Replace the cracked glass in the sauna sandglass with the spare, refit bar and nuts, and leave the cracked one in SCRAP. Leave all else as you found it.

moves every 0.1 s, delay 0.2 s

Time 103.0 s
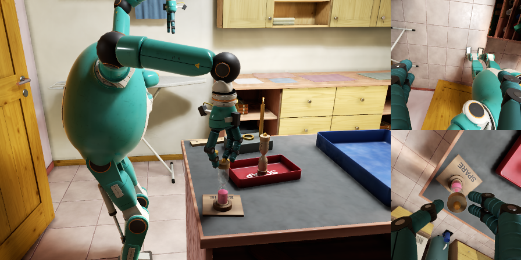C520 R516588434500600500568500573036t500473645i512526646m488527646e447519459 L468515685500600501517501401126t500575645i512426647m488426647e401484704

hold
Rt500499501
Rt500503501i500497501m500495500
Rt500504501i500496501m500494500
Rt500505500i500496500m500494500
Rt500506500i500494500m500495500
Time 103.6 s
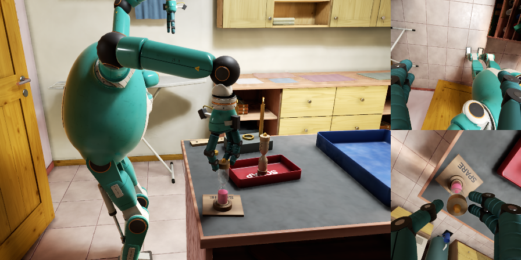C520 R516589434500600500568500573035t500474646i512526647m488525647e447520459 L468515685500600501517501401126t500575645i512426647m488426647e401484704

Rt500502500i500499500m500499500
Rt500509497i500493498m500492497
R500499500t500516493i500489496m500486495
R500494500t500517493i500488496m500485495
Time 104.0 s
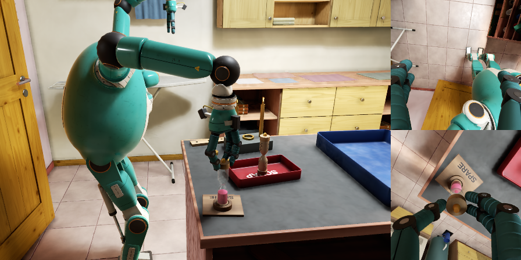C520 R516589434500600500568500573027t500477646i512521647m488522647e447520459 L468515685500600501517501401126t500575645i512426647m488426647e401484704

R500487500t500516494m500484495
R500482500500499500500t500511496i500494498m500487496
R501480502500498500500
R505478512500494500500
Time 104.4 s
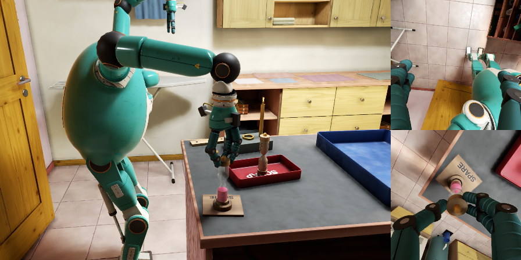C520 R516585434500600500568500573022t500480645i512518645m488521647e446519459 L468515685500600501517501401126t500575645i512426647m488426647e401484704

R510477524500490500500m500488496
R516482536500487500500t500513496i500493498m500486496
R520489544500485500500t500515495i500492498m500485495
R522495548500485501500t500516494i500490497m500484494
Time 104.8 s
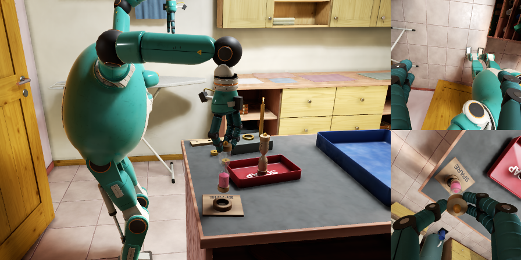C520 R518577439500600500562500579023t500480645i512518645m488521647e446518459 L468515685500600501517501401126t500575645i512426647m488426647e401484704

R522498548500485500500
R522500548500485500500t500513496i500493498m500486496
R522501548500485500500t500510497i500496499m500489497e523505506
R522502548500485500500
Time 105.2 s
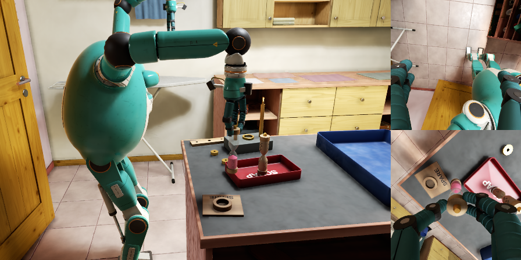C520 R526574459500600499543501590022t500480645i512518646m488521647e452520460 L468515685500600501517501401126t500575645i512426647m488426647e401484704

R522501548501485500500t500509497
R522503548501485500500
R522501549500485500500i500496499m500490497
R521501548500485500500
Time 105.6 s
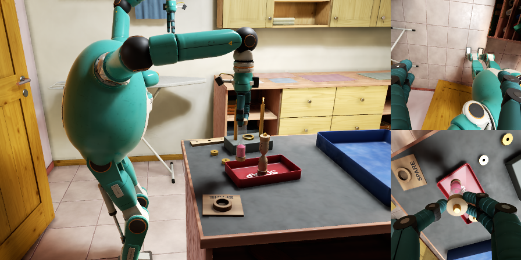C520 R536574482500600500519500598023t500479645i512518646m488521647e466524465 L468515685500600501517501401126t500575645i512426647m488426647e401483703

R522502548500485500500t500508497
R522502547500485500500
R522502548500485500500
R520501545501486499500
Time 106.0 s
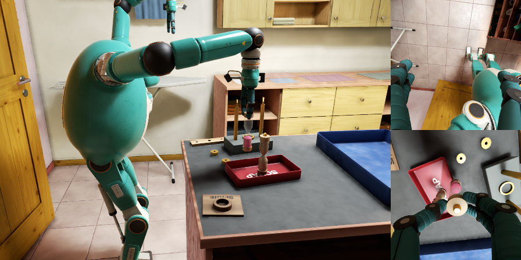C520 R545575504500600499496501600023t500479645i512518646m488521647e480528474 L468515685500600501517501401126t500575645i512426647m488426647e401483703

R519501542501487499500e527502525
R514501531500490500500
R509501521500494500500
R506500512500496499500
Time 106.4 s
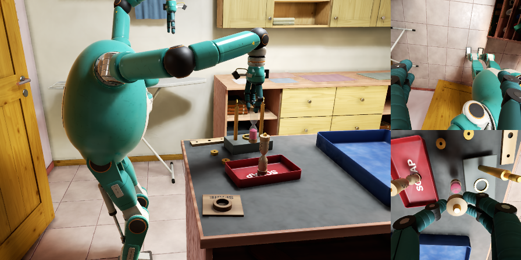C520 R553576522500600500476500597023t500479645i512518646m488521647e491530484 L468515685500600501516501401126t500575645i512426647m488426647e401484703

R503500507
R501500503500499500500
hold
R500500500
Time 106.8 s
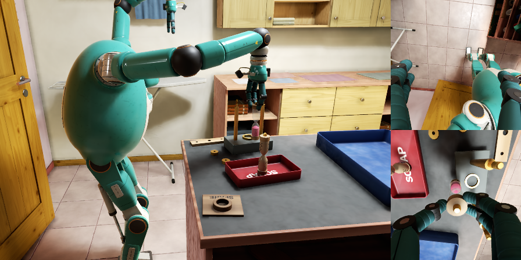C520 R555576527501600500471501596023t500479645i512518646m488521647e493530487 L468515685500600501517501401126t500575645i512426647m488426647e401484704

R500500500
R500500501
R498500507
R495500514
R492500521
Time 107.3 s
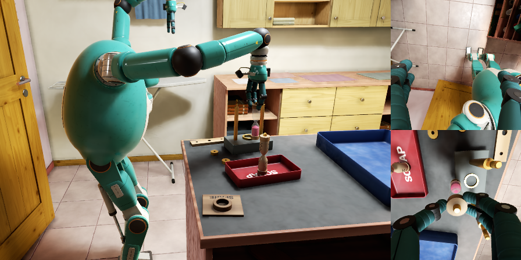C520 R555576528500600500471500596023t500479645i512518646m488521647e493530487 L468515685500600501517501401126t500575645i512426647m488426647e401484704

R490501524
R492503521
R495504514
R498503506
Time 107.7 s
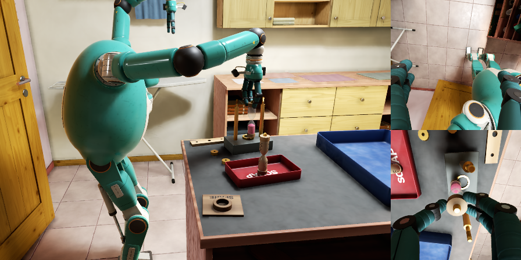C520 R551576537500600500471501596023t500479645i512518646m488521647e495531489 L468515686500600501517501401126t500575645i512426647m488426647e401484704

hold
R500500500
hold
hold
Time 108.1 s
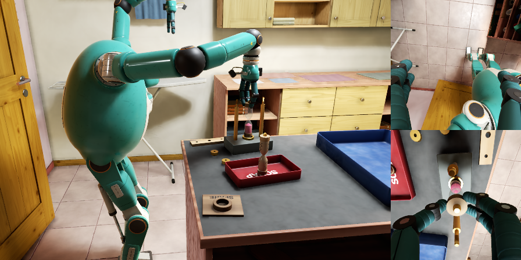C520 R550577539500600500471500596023t500479645i512518646m488521647e495531490 L468515685500600501517501401126t500575645i512426647m488426647e401484704

R500501500
R500502500
R500503500
R500504500
R500504500
R500504500
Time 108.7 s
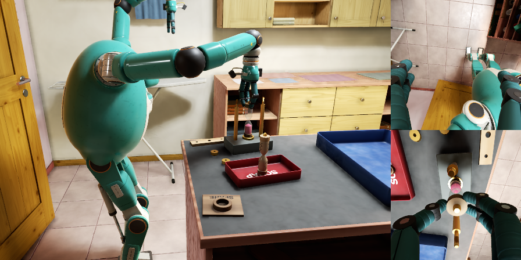C520 R550578539500600500471500596023t500479645i512518646m488521647e495532490 L468515685500600501517501401126t500575645i512426647m488426647e401484704

R500504500t500509497m500489496
R500504500
R500503500
Rt500511497i500494498m500488496
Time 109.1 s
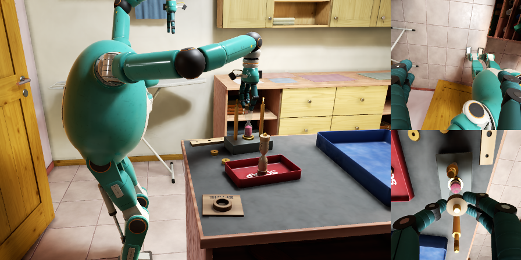C520 R550580539501600500471500596023t500479645i512518646m488521647e495532489 L468515685500600501517501401126t500575645i512426647m488426647e401484703

Rt500513496i500493498m500487496
R500500500t500515495i500492497m500485495
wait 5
Rt500514495i500493498m500486495
R500502500t500509497i500496499m500489497
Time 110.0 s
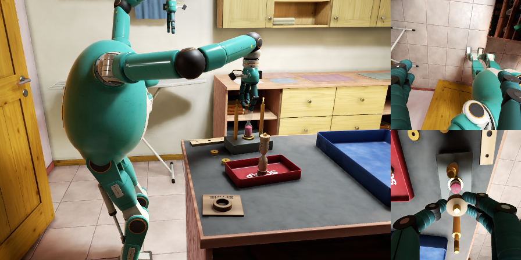C520 R550580539501600500471500596023t500479645i512518646m488520646e495532489 L468515685500600501517501401126t500575645i512426647m488426647e401484704

R500503500
Rt500510497
Rt500512496i500494498m500487496
Rt500514495i500493497m500486495
Rt500515495m500485495
Rt500511496i500495498m500489496
Rt500504499i500498500m500496499
Rt500499500i500501500m500501500
R500501500t500498500i500502500m500502500
R500499500t500497500i500504500m500503500
R499492501t500496500i500505500m500504500
R499483501t500488500i500514501m500513500
R500475500t500488500i500514501m500513500
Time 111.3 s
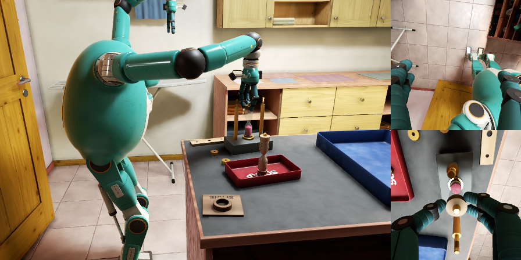C520 R550579539500600500471500596030t500475645i512521645m488524646e495532490 L468515685500600501517501401126t500575645i512426647m488426647e401484704

R499471500
R493469503m500504500
R483470507t500498500i500503500e495481499
R469481513e489481492
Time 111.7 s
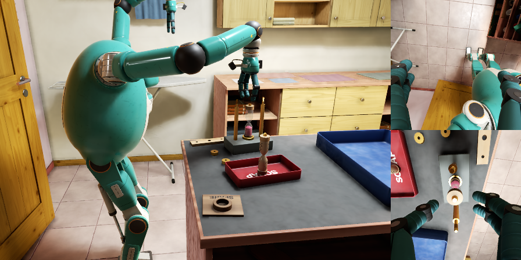C520 R549567540500600500471500596054t500464645i512534646m488536646e495527491 L468515685500600501517501401126t500575645i512426647m488426647e401484703

R458494519e487488488
R454507520e489496488
R455515520500501501500
R458525518500501501500
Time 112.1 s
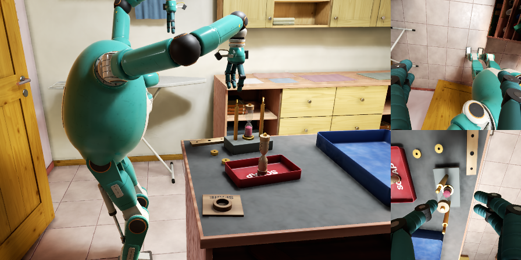C520 R532563546501600500471501596055t500463645i512536646m488536646e490522487 L468515685500600501517501401126t500575645i512426647m488426647e401484703

R464533516
R472541513
R480547509
R487551506
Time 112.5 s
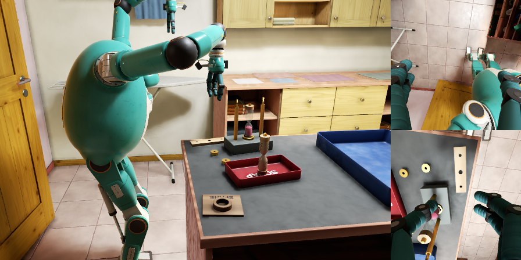C520 R516576552501600499472501596055t500463645i512536646m488536646e489526484 L468515686500600501517501401126t500575645i512426647m488426647e401484704

R493552503
R497551501500501500500
R499546501
R500535500
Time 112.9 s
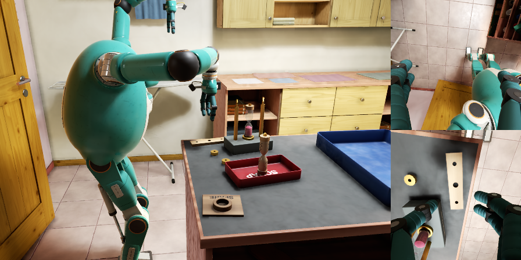C520 R512598554500600499473500596055t500463645i512536646m488536646e491536483 L468515685500600501517501401126t500575645i512426647m488426647e401484704

R501523500
R501512500
hold
hold
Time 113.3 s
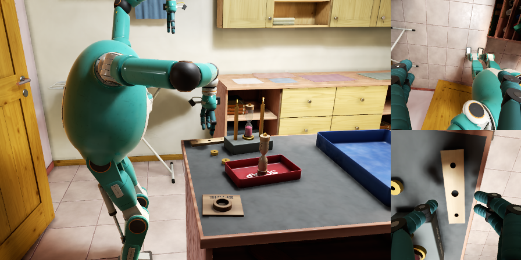C520 R512610554500600500473500596055t500463645i512536646m488536646e491541483 L468515685500600501517501401126t500575645i512426647m488426647e401484704

hold
R500507499t500502500i500498500m500498500
R500514498t500511498i500492499m500492499
R500519497t500503500i500498500m500498500
R500520498t500512498i500491499m500490499
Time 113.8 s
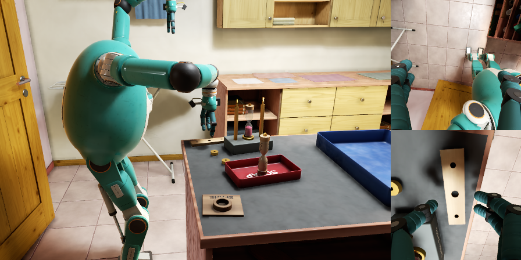C520 R512612554500600500473500596054t500464645i512535646m488535646e491543483 L468515686500600501517501401126t500575645i512426647m488426647e401484704

R500517499500499500500t500497501i500501501m500501501
R500512500t500497501
R499507500
Rm500502500
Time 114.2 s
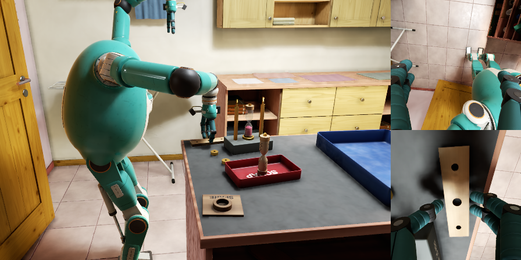C520 R512619553500600500472500596041t500471645i512530646m488529646e491546483 L468515685500600501517501401126t500575645i512426647m488426647e401484704

R500500500
hold
Rt500504500i500495500m500495500
Rt500505500
Rt500505500i500495500m500495500
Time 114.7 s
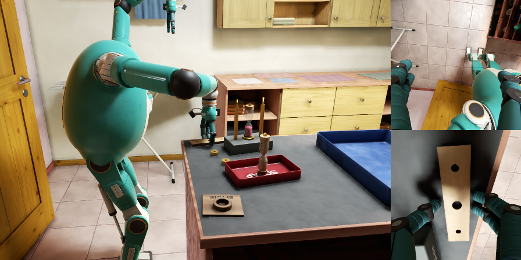C520 R512620553500600500472500596047t500467646i512532647m488532647e491547483 L468515685500600501517501401126t500575645i512426647m488426647e401484704

Rt500501500i500499500m500499500
Rt500508498i500494498m500494498
Rt500515496i500488497m500488497
R500499500t500520493i500484495m500484495
R500492500t500517494i500486496m500486496
R500483500i500487497m500487497
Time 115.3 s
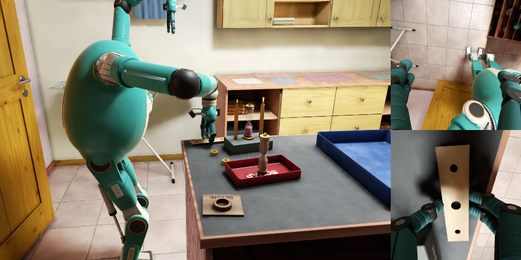C520 R512620553500600500472500596035t500474645i512526646m488526646e491547483 L468515685500600501517501401126t500575645i512426647m488426647e401484704

R501472500t500515495m500488497
R502463500t500514496i500488497
R506455500t500513496m500488497
R510451500i500489497m500489497
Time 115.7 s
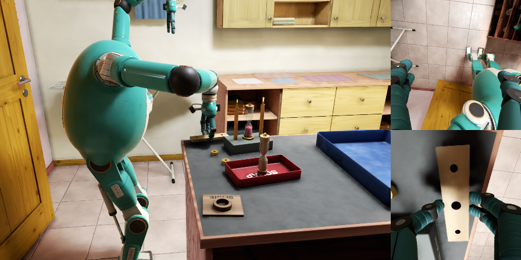C520 R512611553500600500472500596034t500474645i512526646m488526646e491541482 L468515685500600501517501401126t500575645i512426647m488426647e401484704

R516451500t500512497
R522452500m500490498e504478508
R528455500i500490498
R533460499
